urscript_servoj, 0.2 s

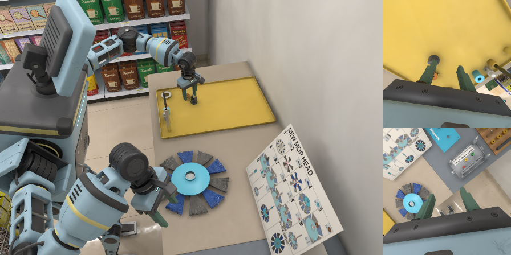R joints 135 73 -89 111 -90 104 -121, 437 -423 356, 32 -14 -94, -39 -92 0, 60. L joints 109 50 -105 82 -86 78 -26, 542 354 92, 0 -1 -100, -84 -54 0, 50. Torso joints 478. Base. Camera 507 -802 1073, 2 69 -73, 100 -8 -5
servoj([2.3607, 1.2691, -1.5472, 1.9347, -1.5628, 1.8154, -2.1118]) # right
rq_move(115) # right
servoj([1.9084, 0.8722, -1.8269, 1.4398, -1.5058, 1.3549, -0.4491]) # left
rq_move(140) # left
set_torso([0.478])
set_base([0.000, 0.000, 0.0000])

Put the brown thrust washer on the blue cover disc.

servoj([1.8989, 0.9718, -1.8312, 1.4003, -1.5043, 1.3474, -0.6661]) # left
